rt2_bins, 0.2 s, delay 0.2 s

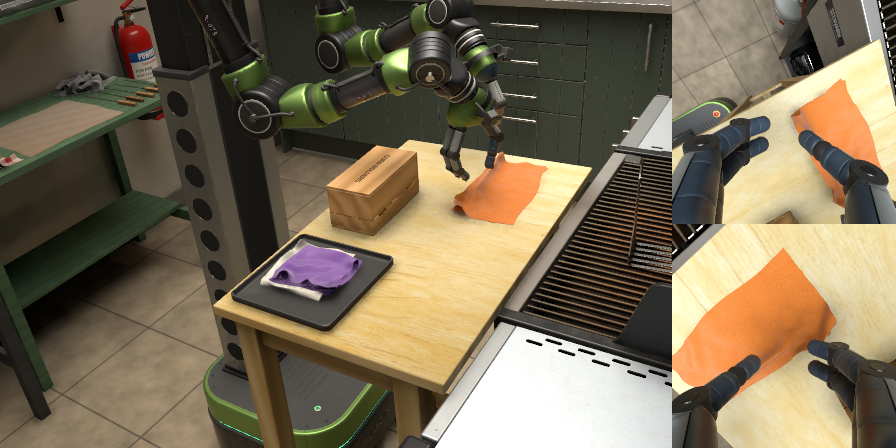R 577 -58 70, 9 -3 -100, -51 -86 -2, 46, tips 0 -32 146, 12 31 146, -12 31 147. L 535 115 92, 18 1 -98, 83 -54 14, 28, tips 0 23 146, 12 -22 147, -12 -22 147. Base. Camera 1063 -1187 687, -51 70 -51, 84 53 -11

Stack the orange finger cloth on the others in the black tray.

0 135 136 126 129 133 153 163 128 128 128 128 128 128 128 128 128 125 142 139 127 131 124 198 128 128 128 128 128 128 128 128 128 128 128 128
